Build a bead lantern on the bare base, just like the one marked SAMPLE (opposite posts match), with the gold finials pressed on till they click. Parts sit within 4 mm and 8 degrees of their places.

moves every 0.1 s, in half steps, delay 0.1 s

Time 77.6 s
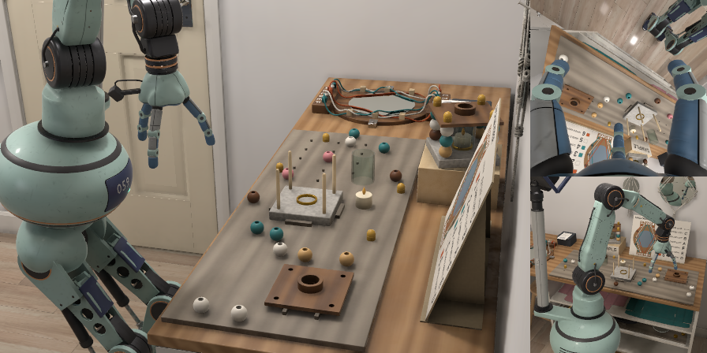C525 R447648616500600500525500597142t500418647i571541647m429541647e408543683

hold
B505500499
B518500496
B533500492
B542500490
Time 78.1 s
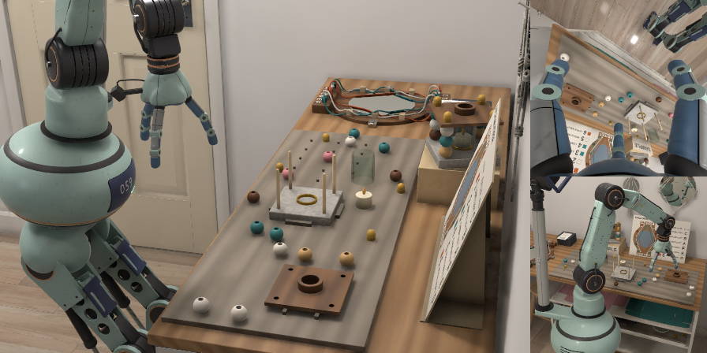C525 R452648614501600500526500597142t500418647i571541647m429541647e415543681

B540500491
B528500494
hold
hold
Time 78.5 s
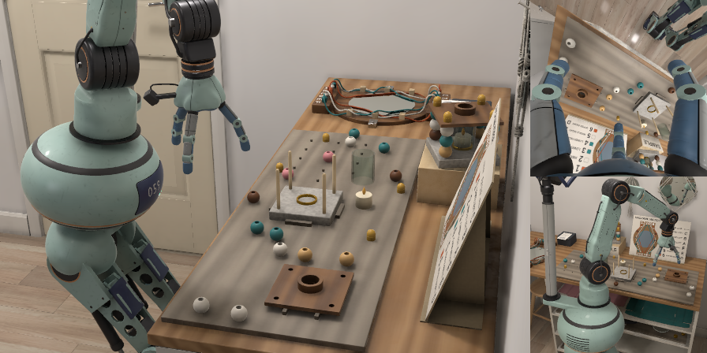C525 R464649609500600500528500596142t500418647i571541647m429541647e427543677

hold
hold
hold
hold
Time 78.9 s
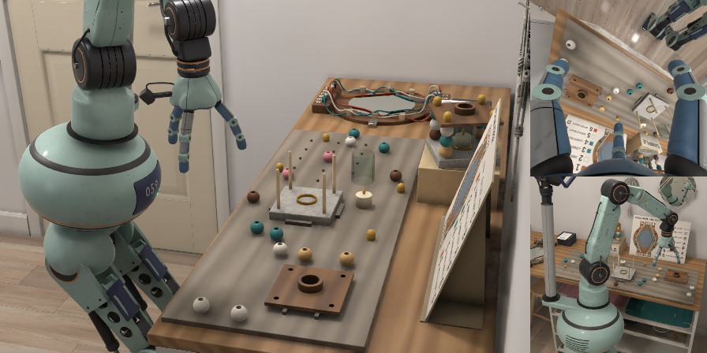C525 R463648610500600500528500596142t500418647i571541647m429541647e426543677

hold
hold
hold
R504500501t500501500i499500500m501500500
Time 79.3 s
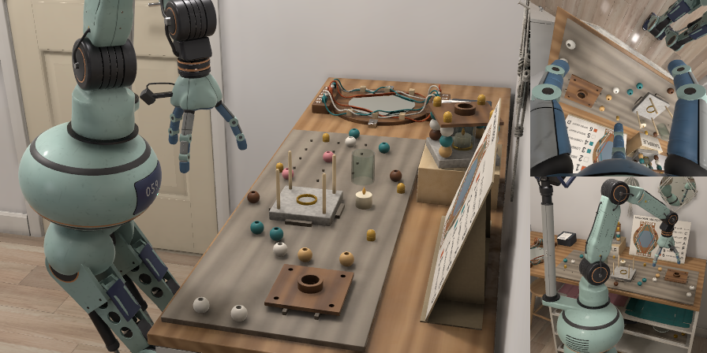C525 R463648610500600500528500596142t500418647i571541647m429541647e426543677

R514500509t500512500i490494500m510494500
R530500521500502500500
R553500537t500511499i491495499m509495499
R575500550500502500500t500507499i491495499m509495499
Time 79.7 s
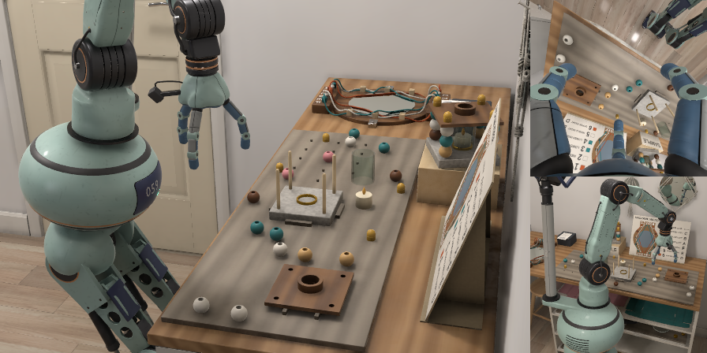C525 R469648614500600500528500596124t500430647i561535647m439535647e427543679

R585500558500504500500t500506500i490495500m510495500
R589500561t500505500i490494500m510494500
R589500559500504498500t500506500i489494500m511494500
R591500560t500507500i490494500m510494500
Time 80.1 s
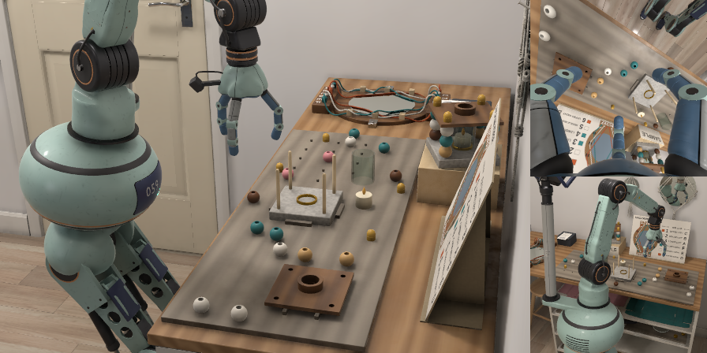C525 R491648629500600499531501595098t500438646i548528647m452528647e432545681

R591500562502504500500t500508500i490494500m510494500
R589500559t500508500i490494500m510494500
R589500559500502498500t500508500i490494500m510494500
R589502559500504498500t500509500i491494500m509494500
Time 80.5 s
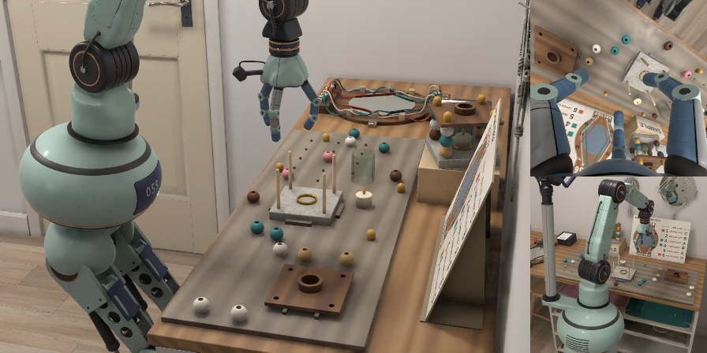C525 R511648643499600499534501594074t500448646i536521647m464521647e441548682

R589504559t500509500i496497500m504497500
R589510559502502498500t500512500i496498500m504498500
R584528556500504498500t500511500
R577548550500504498500t500507499i489494497m511494497
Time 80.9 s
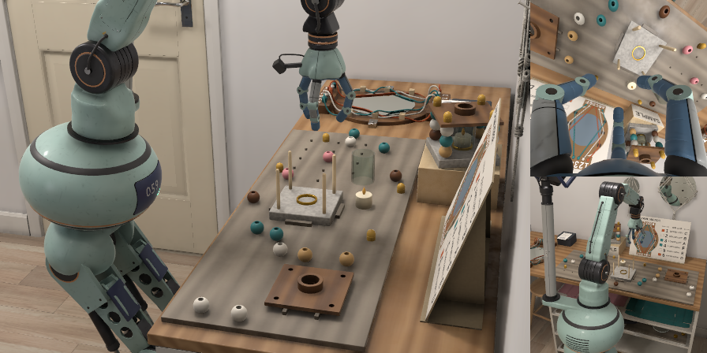C525 R530653655499600499536501593058t500461647i532518647m468518647e453554683

R564568543t500504500i499499500m501499500
R552584534500504498500t500508498i490494497m510494497
R547594529500504498500t500501500i504502501m496502501
R543596526500502498500
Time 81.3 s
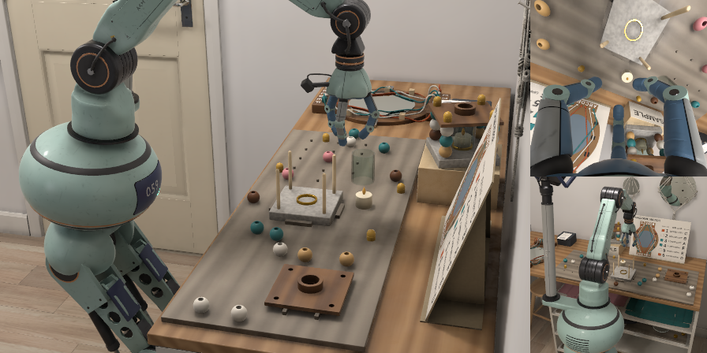C525 R540669662499600500538501592044t500467645i525514645m475514645e466565683

R539596525500502498500i506504502
R535594524500504498500t500499501m497502501
R525580516
R515560507500502498500
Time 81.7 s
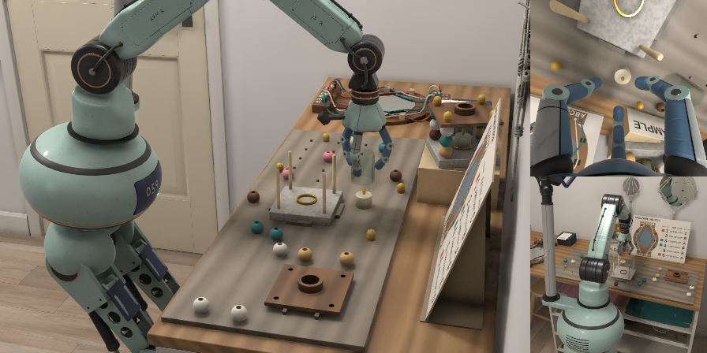C525 R548688668499600500540500592055t500464646i531518647m469518647e477577683

R505540503
R502524500
R500512500
hold
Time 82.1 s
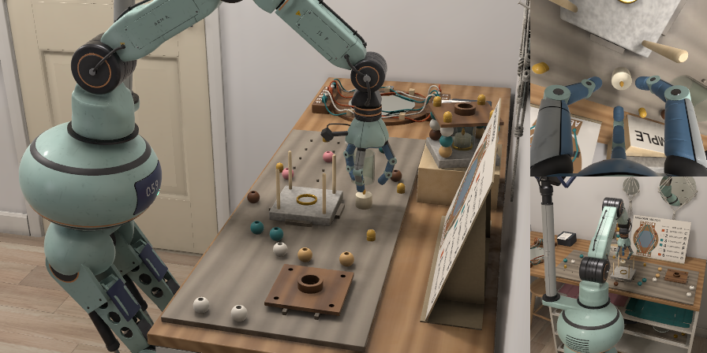C525 R549695668500600500541500591055t500464647i531518647m469518647e479581683

hold
hold
hold
R499514504t500502499i497498499m502499499
R498530508t500507498i491495497m509495497
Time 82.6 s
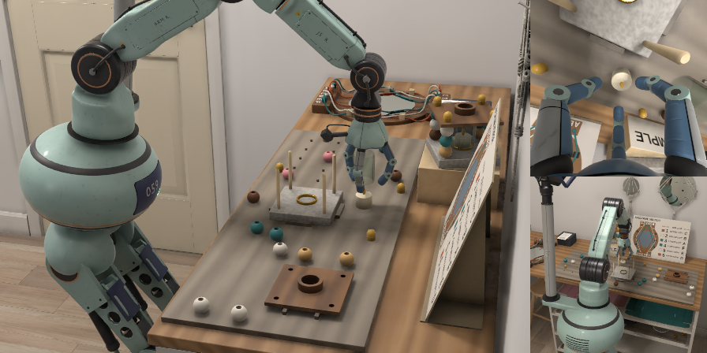C525 R549696668500600500541500591055t500465647i531518647m469518647e480581683

R501544506t500502499i497498499m503498499
R501548504t500506499i492495498m508496498
R500538502t500507502i495497502m505497502
R500522500t500509501i493496501m507496501
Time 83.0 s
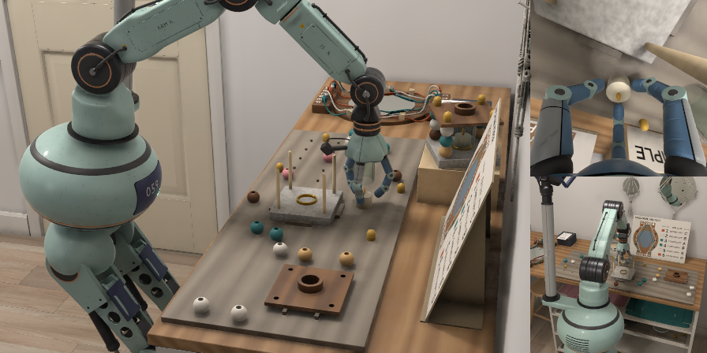C525 R549705670500600500541500591038t500471646i523513645m477514645e483586683

Rt500504501i502501501m501499501
Rt500504498i493496497m506496497
Rt500509495i486492493m513492493
R500502500t500510495i484491492m514491493
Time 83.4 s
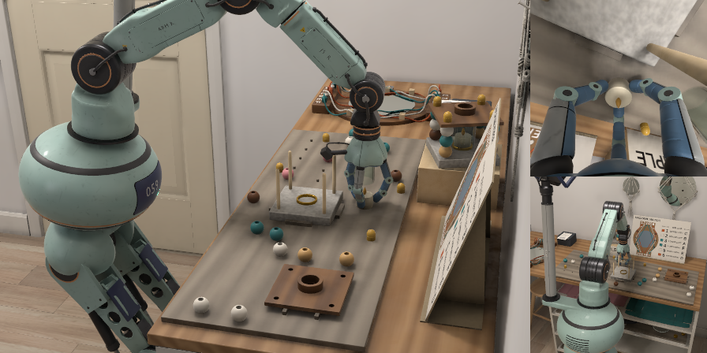C525 R549706669500600500541500591033t500475646i521512646m479512645e483587683

Rt500508497i489493495m511494496
Rt500508497
Ri489493495m511495495
Rm512494495
Rt500509497i488493495
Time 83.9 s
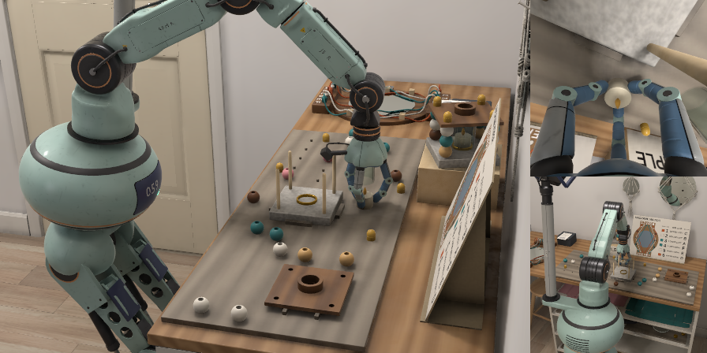C525 R549706669500600500541500591032t500475646i520512645m479512645e483587683

R500496500t500509496m513494494
R500482500t500510496i487492494m513493494
R496462499
R488434499500498500500i486492493
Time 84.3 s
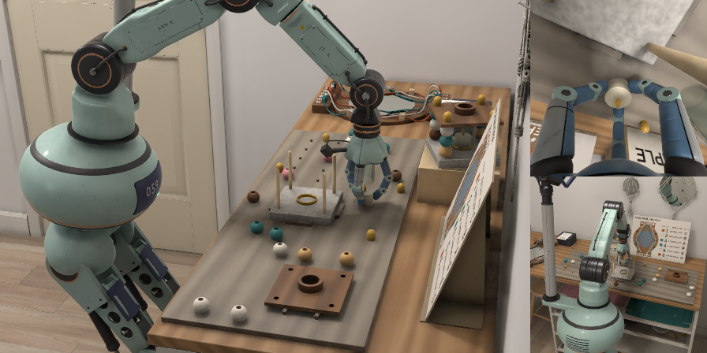C525 R548702669500600500541500591032t500475646i520512645m480512645e481584683

R482410498500496500500t500510496m514492493
R478398497500496500500t500511496i485491493m515492493
R472398498500494502500t500512495i484490492m516491492
R460414497500492502500
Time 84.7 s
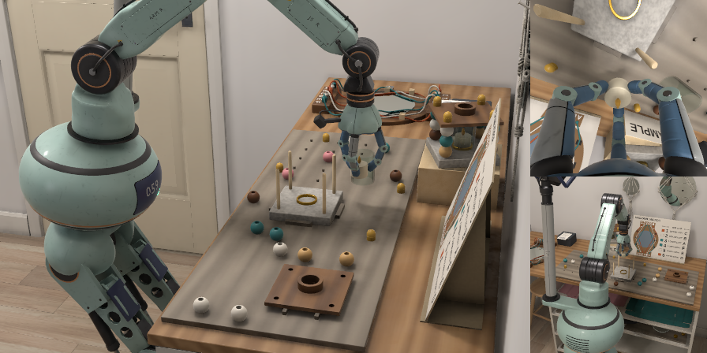C525 R543681669501600500537500593032t500475646i520512645m480512645e472570684

R444436495500492502500
R420466492502494502500
R402490490502494502500
R402506490500492502500
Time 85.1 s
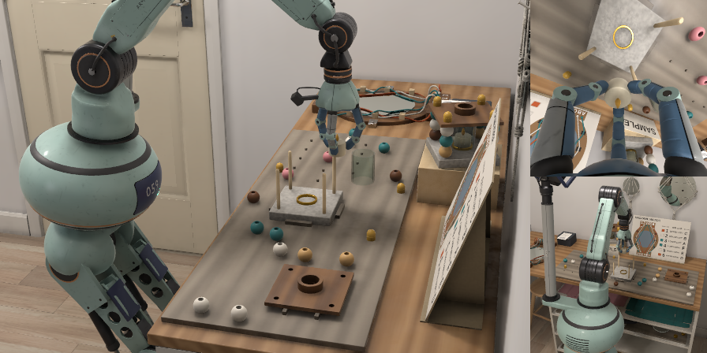C525 R524673667500600500532500595032t500475646i520511645m480512645e459558685

R418516492500492500500
R452538495500494500500
R482560498500496502500
R496572499
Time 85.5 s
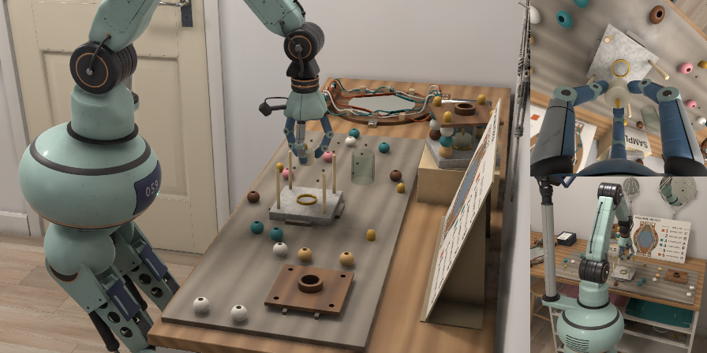C525 R515680666500600500528500596032t500475646i520511645m480512645e456556684

R500572500
R500552500
R500528500
R500510500
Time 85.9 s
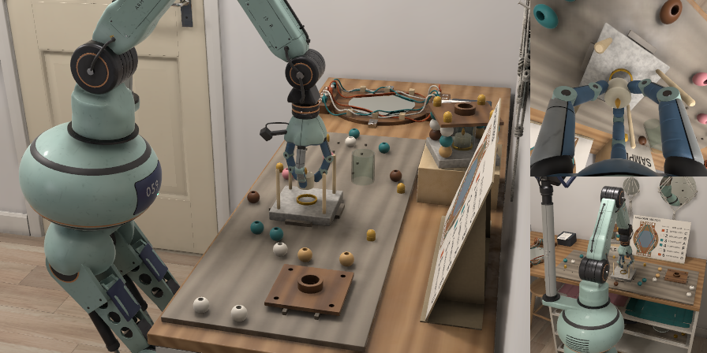C525 R515692666500600500528500596032t500475646i520511645m480512645e462561682

hold
hold
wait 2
R503516507501500494500
R504532511503500488500
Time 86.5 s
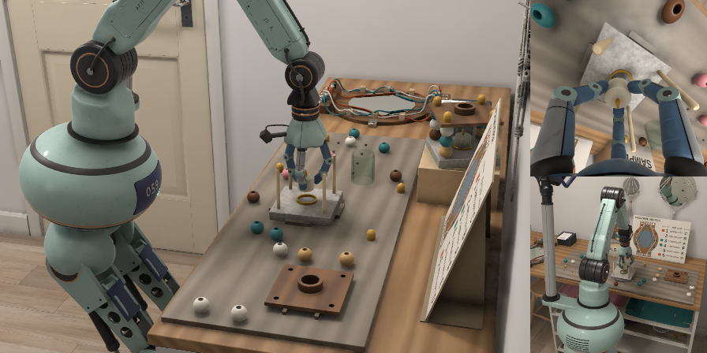C525 R515694666502600500528500596032t500475646i520511645m480512645e463562682

R502530509505500489500
R502520502504500491500
R498512500
R498506500
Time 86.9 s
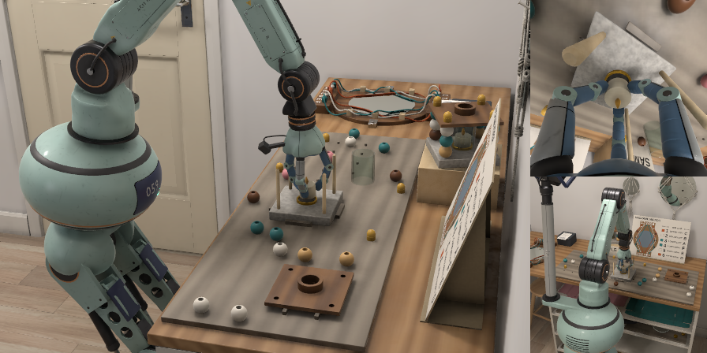C525 R516698667508600502528496596032t500475646i520511645m480512645e464564681

R498504500
R496502499500500502500
R498504500499500506500
R502504500496500509500
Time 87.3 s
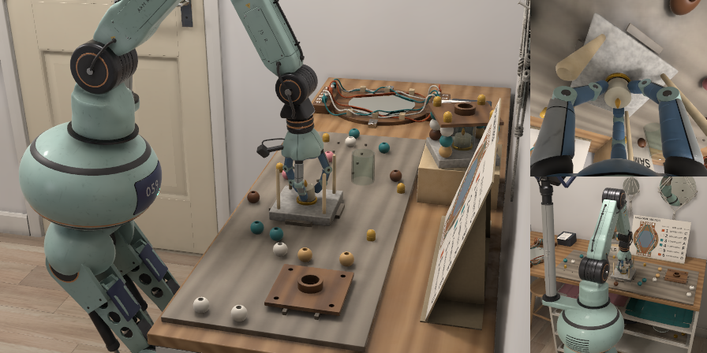C525 R515699667507600502528496596032t500475646i520511645m480512645e465564681

R504504501496500509500
R504504501498500508500
R502504500499500506500
hold
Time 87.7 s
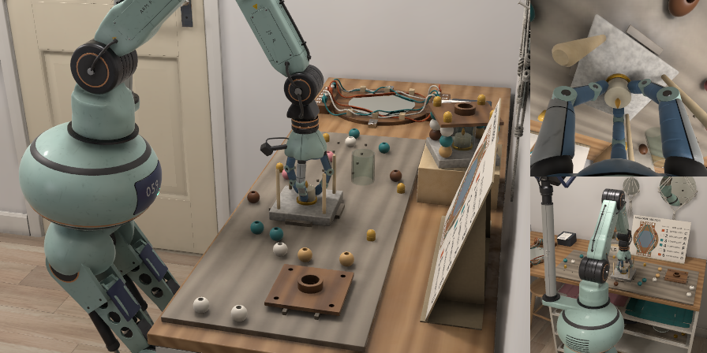C525 R516700667501600500528500596032t500475646i520511645m480512645e467566681

hold
Rt500509497i488493495m512493495
Rt500503499i496497499m504498499
R500498500t500499500i501500500m499501500
Rt500497500i503501500m497502500
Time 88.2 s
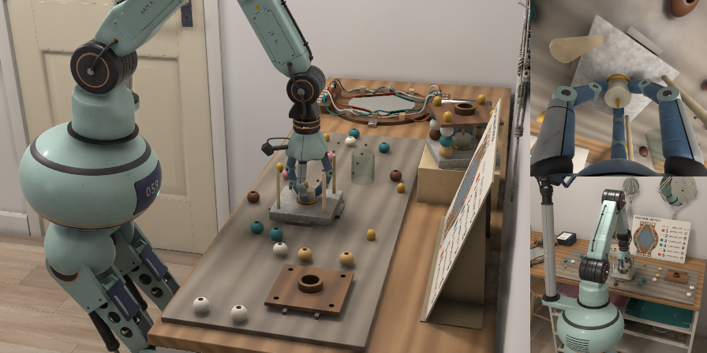C525 R516700667500600500528500596034t500474646i521512646m479512646e467566682

Rt500497500i502502500
hold
Ri502502500m498501500
Rt500499500i503502500m498501500
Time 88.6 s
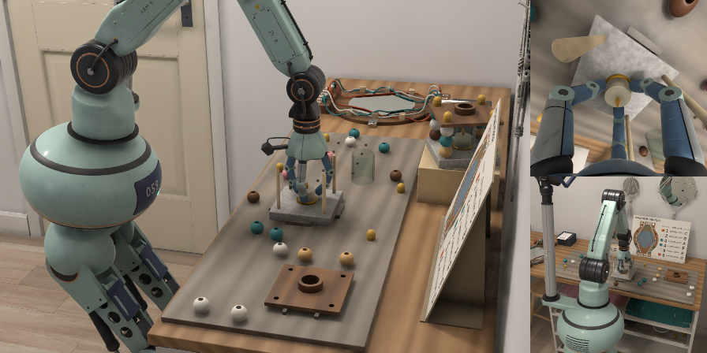C525 R516700667500600500528500596040t500471646i524514646m476514645e467566682

Rm497501501
Rt500498501i502501501m498501501
Rm498501501
R500498500
R500494500i501500500
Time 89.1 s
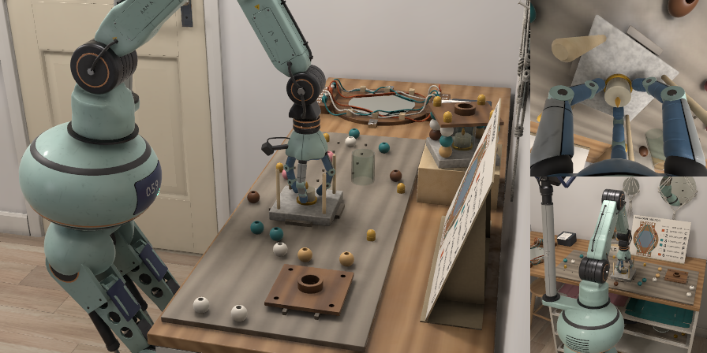C525 R516700667500600500528500596045t500469647i526515647m474515646e467566682

R500482500
R500466500
R500438500
R500416500500498500500
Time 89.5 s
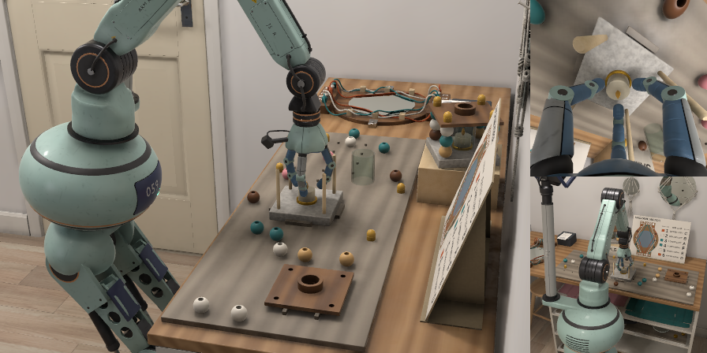C525 R516689667500600500528500596046t500469647i527515647m473515646e462561683

R505412503500496500500
R514418509500496498500t500502500i499500500m501500500
R536446523t500501500
R559472536500496500500
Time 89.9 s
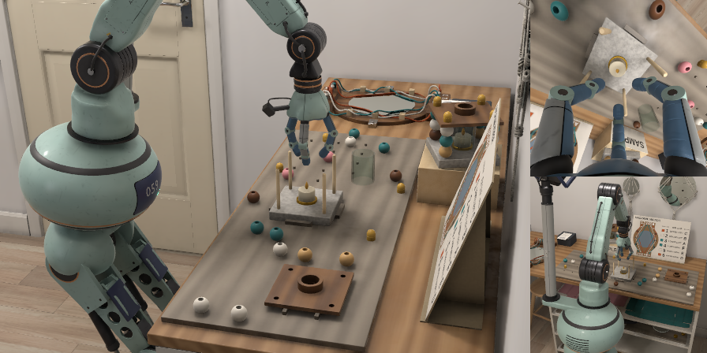C525 R520675670502600500525500597044t500470647i527515647m474515646e455555686

R578490544500494500500
R587498550500496498500
R588502553500496498500
R588506553500496498500
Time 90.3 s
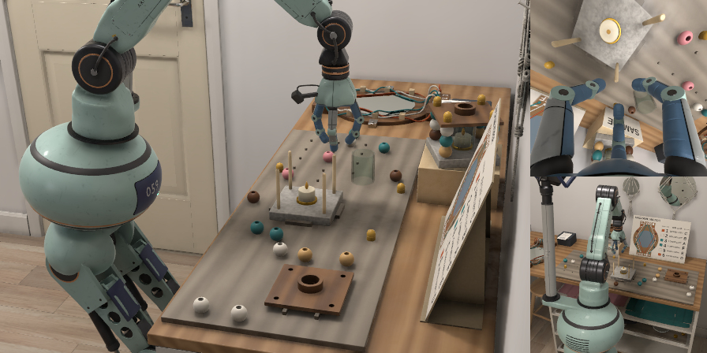C525 R538674681502600499522500598044t500470647i526515646m474515646e465562690

R587520550501496496500
R585534550501496496500
R581542549501496496500
R580548547501496496500
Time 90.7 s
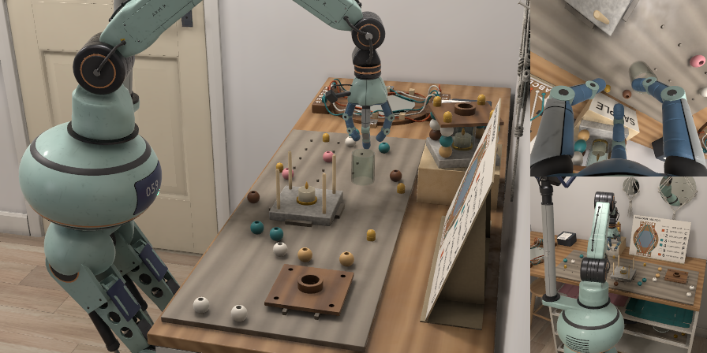C525 R556680692503600500519500598044t500470647i526515646m474515646e477576695

R576552544501496496500
R569552540499496496500
R547550527
R526546514500498498500
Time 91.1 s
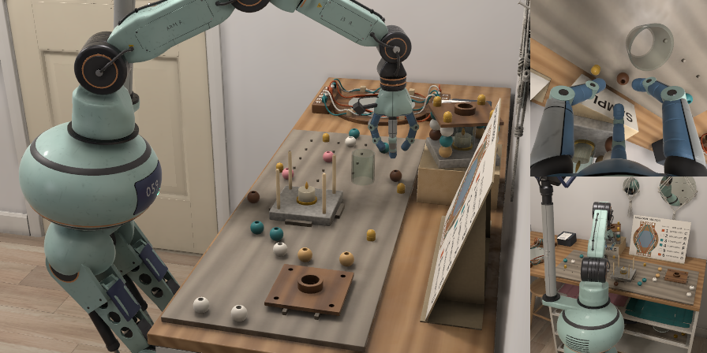C525 R570691701504600499516500599044t500470647i526515646m474515646e488593699

R511534505
R502520500
R498510500
hold
